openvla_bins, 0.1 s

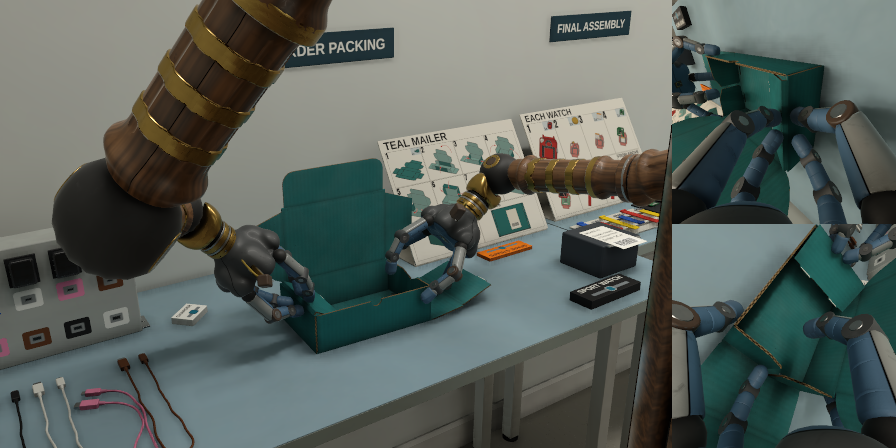R 138 109 1250, -67 74 -9, -43 -28 86, 152, tips 0 -76 179, 45 0 179, -1 96 179, -46 1 180. L -69 129 1144, 63 54 57, -11 78 -62, 22, tips 0 24 179, 18 0 182, -2 -17 178, -30 -2 181. Base. Camera 590, -4 -94 -34

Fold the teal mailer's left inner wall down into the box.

128 128 128 128 128 128 179 128 128 128 128 128 128 128 128 128 128 128 128 128 128 128 128 128 128 23 128 128 128 128 128 128 128 128 128 128 128 128 128 128 128
